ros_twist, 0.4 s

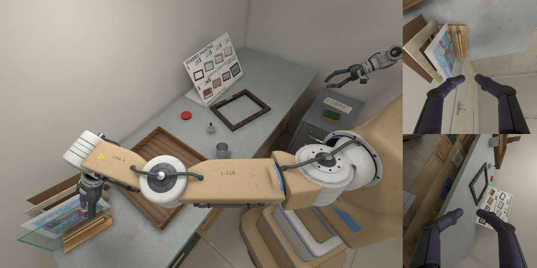R 478 -380 176, 38 76 -53, 23 47 85, 24, tips 0 -21 146, 0 20 147. L 296 830 261, -5 57 -82, -98 -18 -7, 18, tips 0 17 146, 0 -17 147. Base. Camera -54 531 872, 59 -20 -78, -40 -91 -7

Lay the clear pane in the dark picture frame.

right_twist: {linear: {x: -0.001, y: 0.005, z: 0.003}, angular: {x: 0.00, y: 0.00, z: 0.00}}
right_gripper: {position: 0.024}
right_thumb: {thumb_x: 0.000, thumb_y: 0.000, thumb_z: 0.000}
right_index: {index_x: 0.000, index_y: 0.000, index_z: 0.000}
left_twist: {linear: {x: -0.001, y: 0.005, z: -0.005}, angular: {x: 0.00, y: 0.00, z: 0.00}}
left_gripper: {position: 0.018}
left_thumb: {thumb_x: 0.000, thumb_y: 0.000, thumb_z: 0.000}
left_index: {index_x: 0.000, index_y: 0.000, index_z: 0.000}
cmd_vel: {linear: {x: 0.047, y: 0.253}, angular: {z: -0.069}}
